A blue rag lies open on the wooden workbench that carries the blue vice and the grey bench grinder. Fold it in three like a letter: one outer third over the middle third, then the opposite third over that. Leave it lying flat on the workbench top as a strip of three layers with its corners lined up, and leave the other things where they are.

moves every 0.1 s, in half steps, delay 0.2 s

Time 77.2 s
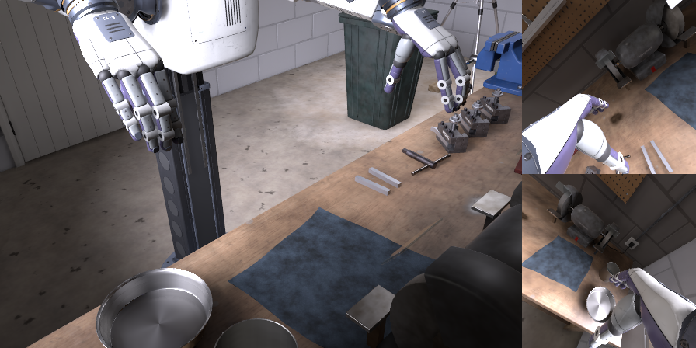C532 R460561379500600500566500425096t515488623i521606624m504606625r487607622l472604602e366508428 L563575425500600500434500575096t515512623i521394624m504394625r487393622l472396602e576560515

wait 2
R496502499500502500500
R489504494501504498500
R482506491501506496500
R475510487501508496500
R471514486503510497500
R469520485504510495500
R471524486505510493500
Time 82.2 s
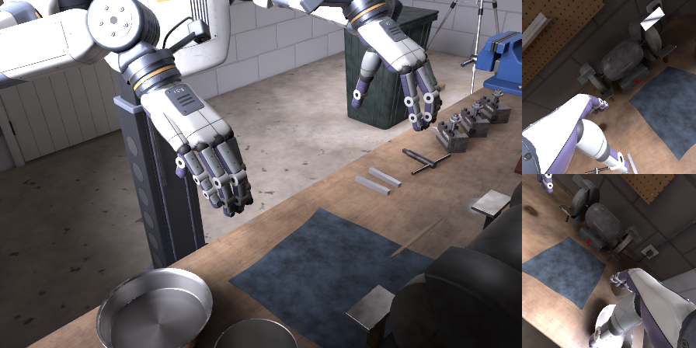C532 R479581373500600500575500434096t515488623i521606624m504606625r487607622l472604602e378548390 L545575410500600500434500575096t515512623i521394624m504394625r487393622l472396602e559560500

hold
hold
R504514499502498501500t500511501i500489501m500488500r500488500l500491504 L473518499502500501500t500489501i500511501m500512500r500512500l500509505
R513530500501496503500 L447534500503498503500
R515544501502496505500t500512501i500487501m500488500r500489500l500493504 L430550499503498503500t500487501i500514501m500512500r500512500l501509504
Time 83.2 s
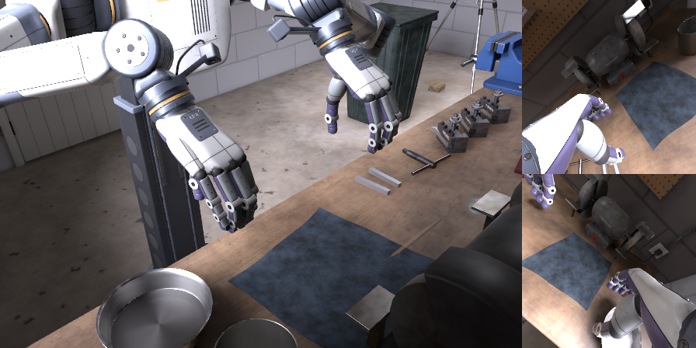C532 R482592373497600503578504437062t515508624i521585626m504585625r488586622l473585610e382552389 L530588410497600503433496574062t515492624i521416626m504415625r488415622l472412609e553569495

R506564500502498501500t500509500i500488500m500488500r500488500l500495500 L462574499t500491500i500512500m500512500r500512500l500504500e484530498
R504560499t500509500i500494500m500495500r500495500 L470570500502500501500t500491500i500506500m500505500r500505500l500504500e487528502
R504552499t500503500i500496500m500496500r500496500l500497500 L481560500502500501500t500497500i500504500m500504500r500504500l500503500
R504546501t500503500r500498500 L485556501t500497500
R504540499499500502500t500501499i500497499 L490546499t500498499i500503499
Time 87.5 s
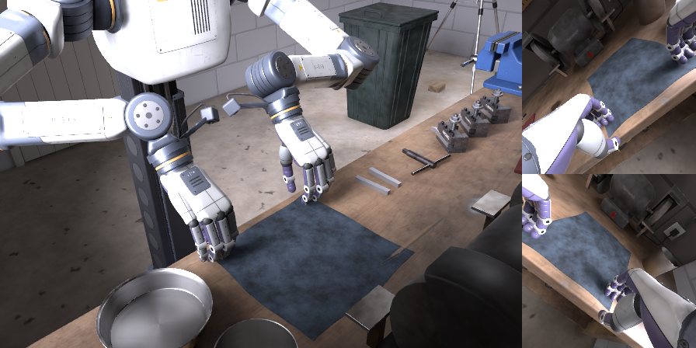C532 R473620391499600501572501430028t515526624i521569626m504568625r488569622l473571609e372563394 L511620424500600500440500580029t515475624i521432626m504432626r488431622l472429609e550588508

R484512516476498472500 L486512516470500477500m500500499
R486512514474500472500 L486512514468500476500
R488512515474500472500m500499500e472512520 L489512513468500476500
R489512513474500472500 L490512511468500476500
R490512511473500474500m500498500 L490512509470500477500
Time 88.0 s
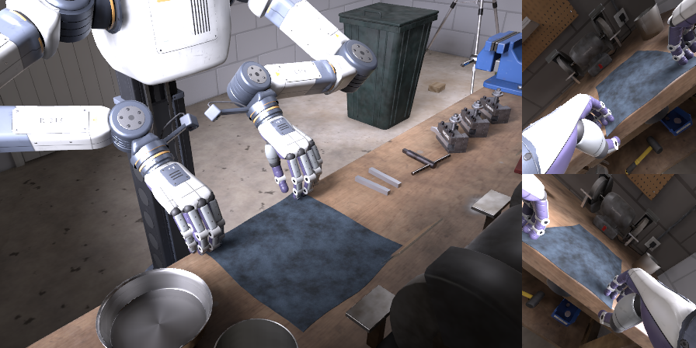C532 R470622394521596480568471433029t515526624i521568626m504570625r488569622l473571609e363566400 L508622428517596477443529577029t515475624i521432626m504431625r488431622l472429609e549592512

R490512509471500473500m500498500 L491512507470500477500e490514509
R494512506472500471500m500498500 L494510506467500478500e491512507
R496510505474500472500i500498500r500496500l500496500 L497508503469500479500t500497500i500503500m500504501r500503500l500503500
R499504502483500481500t500505499i500496499m500498499r500493500l500494500 L500504500480500484500t500495499i500504499m500500501r500506500l500506500
R503498499t500504500i500494499m500494499r500495500l500496500 L501496496t500495500i500506500m500503500r500505500l500505500
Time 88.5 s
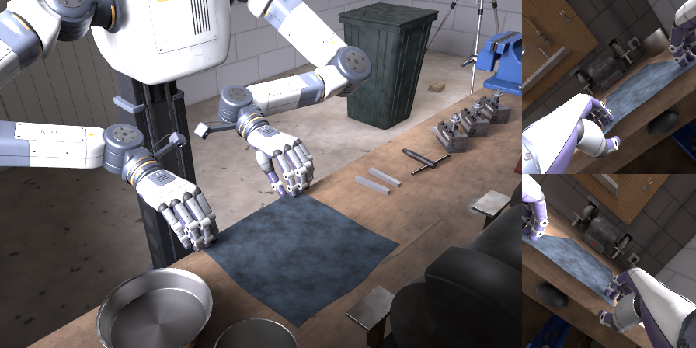C532 R469623396541582460558442443028t515526624i521568626m504569626r488569622l473571609e359571404 L507623429534581453451558565029t515475624i521432626m504431625r488431622l472429609e547596515

R506494496t500504500i500495500r500497500l500497500 L504494495498500499500t500499500i500502500m500501500r500506500l500506500
R506494496t500503500i500496500m500496500r500496500l500496500 L504492495t500497499i500502499m500502499
R506492496t500503500i500496500m500496500 L504494495t500497500i500504500m500505500r500503500
R504492495t500503500i500495500m500496500r500494500l500494500 L504492495i500505500r500505500l500504500
R504492495t500503500i500496500m500496500 L504492495i500503500m500504500r500504500
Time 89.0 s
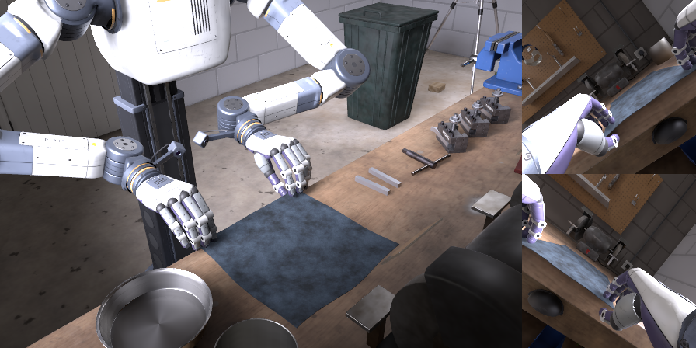C532 R469623395546577456555436446017t515530624i521562625m504563625r488561622l472564610e360572405 L507622428538577448454564561020t515470624i521437625m504434625r488439622l472437609e547596515

R503492497t500504500i500495500m500496500r500494500l500494500 L503492497t500497500i500505500m500505500r500505500l500505500
R503492497t500504500i500495500m500496500r500494500l500494500 L501494496t500496500i500505500m500505500r500506500l501506500
Rt500504500i500495500m500496500r500494500l500494500 L501494498m500505500
R501498498t500504500i500495500m500496500r500494500l500494500 L501496498t500496500i500506500m500505500r500506500l500506500
Rt500504500i500495499m500496500r500495500l500495500 Lt500496500i500506500m500505500r500506500l500505500
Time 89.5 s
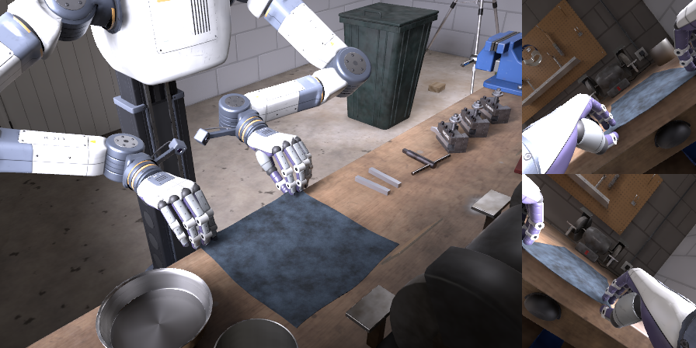C532 R470621394546577455555436446005t515536624i521555626m504557625r488553622l472555610e360571404 L508621427538577448454564561008t515466624i521444626m504442625r488446622l472444609e547595514

Rt500504500i500495499m500495500 Lt500496500i500506499m500505500l500505500
R500498500t500505500i500495499m500495500 Lt500495500i500507498m500505500
R502494501502500501500t500506500m500495500 L501494498502500501500t500494500m500505500
R503488497503498503500t500507500m500495500 L503488497505500504500t500493500m500506500
R505482493504500506500i500497499m500498500 L505482493507500505500t500494498i499504499m500502499
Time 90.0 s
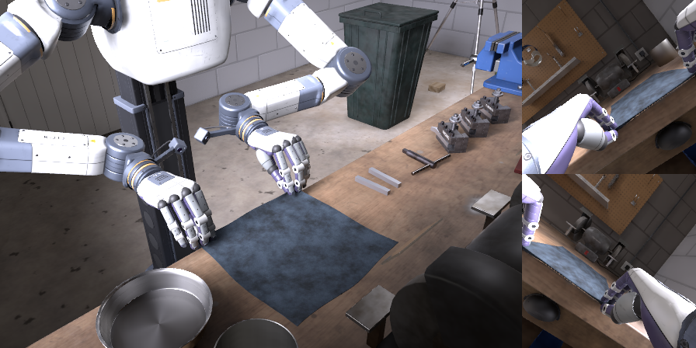C532 R470620394546577456555436446000t515538625i521551626m504550626r487547622l472549610e360571404 L508620427538577449454564562000t515463625i522449626m504449626r488453622l472451609e548595514

R507478492506500508500t500509497i499495498m500498499 L507478492509500505500t501489496i499507497m500504497e510482491
R510474489507500509500t501514495i499492497m500496498 L510476489509500505500t501484494i499510496m500505497e510480489
R510476489508500507500t501519494i499490496m501493497 L510476489508500507500t501482494i499510496e510482491
R507484492 L507484492
hold
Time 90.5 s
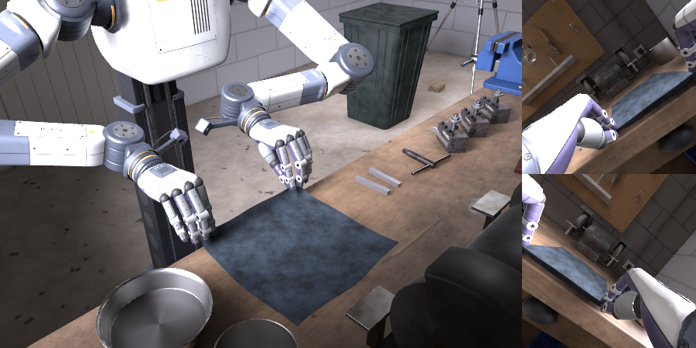C532 R472615392541582460559443443000t515539626i522549625m504549626r488547622l472549610e360568402 L510615425534582454451558566000t515464626i522451625m503452625r488453622l472451609e549591512

Rm500494497
hold
hold
R501472496507500509500 L503472499508500507500
R503440492514500515500 L503442497517500512500
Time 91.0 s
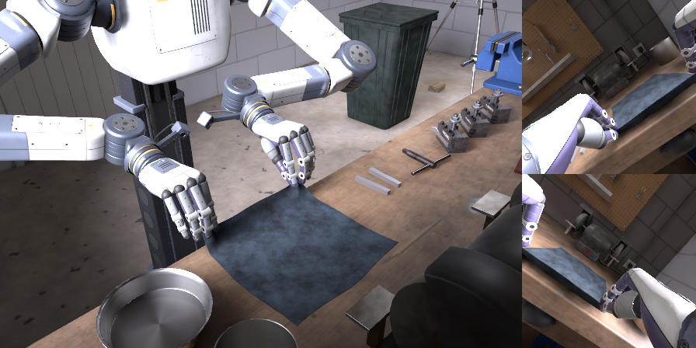C532 R473614392541582461559443442000t515539626i522548625m503549627r488547622l472549610e361567402 L510614425534582454451557566000t515464626i522451625m503452625r488453622l472451609e550591512

R505414491519500519500 L506414494522500516500e512458466
R506408494520500522500 L506408494524500517500e510452459
R506400494520500522500 L507400492524500517500e508448454
R506396494521498520500 L507396492522500516500e502448452
R506394494519500517500 L507392492521500514500e499444449
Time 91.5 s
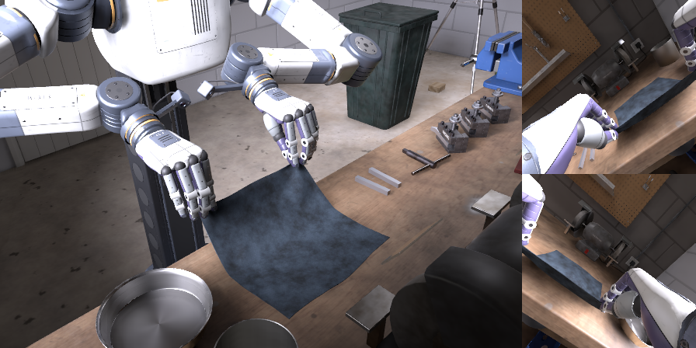C532 R473598391529591471565459436000t515539626i522548625m503549627r488547622l472549610e363558398 L511598424524591467445541573000t515464626i522451625m503452625r488453622l472451609e552582505

R507396492516500516500 L507394492517500512500e496444452
R508400494512500513500 L507400492514500509500e498436457
R506406494509500510500 L506406494510500508500e511418468
R506416496506500506500 L506416494507500505500e517402476
R507430492504500506500 L508428490505500504500e521402488
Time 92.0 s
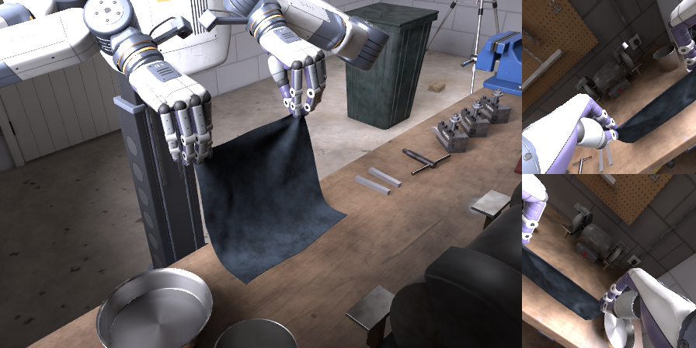C532 R475571389516597484570477432000t515539626i522548625m503549627r488547622l472549610e371549392 L512571423513597482442523578000t515464626i522451625m503452625r488453622l472451609e552567494

R517464481 L517462481e520426503
R528498468500500500500 L530496468500500500500e522450516
R539528456497500497500 L541528457497500497500e520474522
R543542451496500494500 L542542453495500496500e513496517
R542554453494500494500e511522498 L542554453493500495500
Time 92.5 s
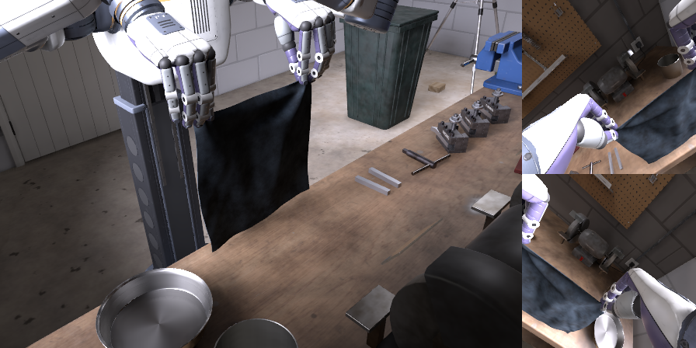C532 R478563385514598486570480432000t515539626i522548625m503549627r488547622l472549610e377547390 L516563418512598484442520579000t515464626i522451625m503452625r488453622l472451609e557550495

R539560454494500494500 L541560455491500495500
R537566456492500493500 L539566456491500495500
R536572458493500491500 L538572458489500494500e496554511
R536574458491500490500 L539578456490500492500e494556511
R537576456491500490500 L539578456488500492500
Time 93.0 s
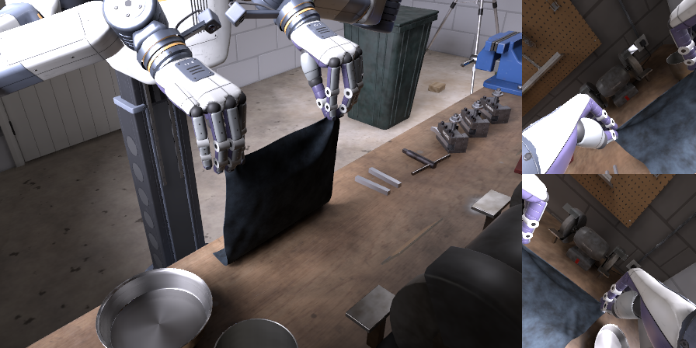C532 R489578373520596481569472433000t515539626i522548625m503549627r488547622l472549610e381554390 L527578406516596478442528577000t515464626i522451625m503452625r488453622l472451609e558557498

R539576454491500490500 L541578455488500492500
R540576453491500490500 L541578455488500492500
R541570455491500490500 L541574455490500492500
R536564458493500491500 L539566456490500492500
R533556461493500491500e527528503 L535558461492500493500e488522498
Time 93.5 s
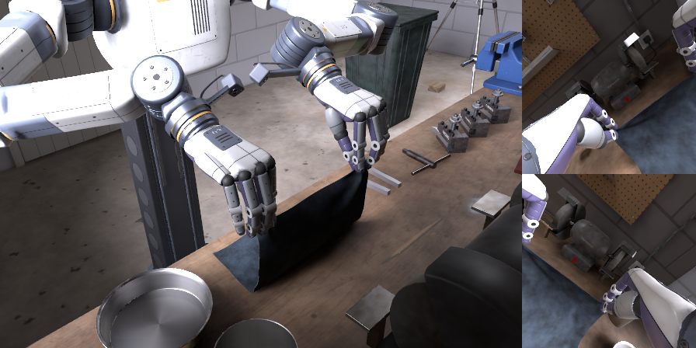C532 R499596361527593474567463436000t515539626i522548625m503549627r488547622l472549610e386564390 L537596395522593470444537574000t515464626i522451625m503452625r488453622l472451609e556568499

R526546467494500494500 L528548469494502494500
R518528479495500496500 L517530481495502496500
hold
hold
hold
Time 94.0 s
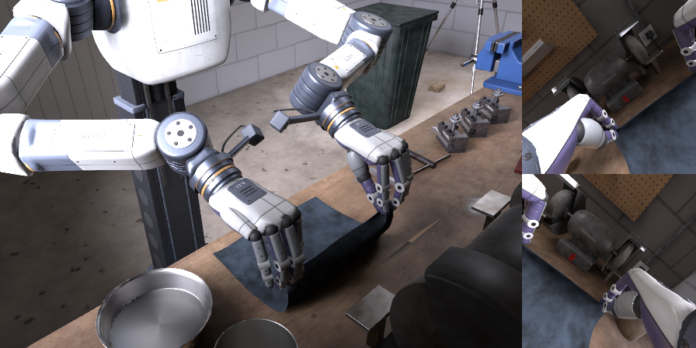C532 R505605355531590470565457437000t515539626i522548625m503549627r488547622l472549610e391569391 L543605388526590466446543573000t515464626i522451625m503452625r488453622l472451609e554571498

hold
hold
R486506514497504497500 L490506511497500497500
R475510529494506494500 L479512524493502495500
R465518541493504491500 L469520534489504494500
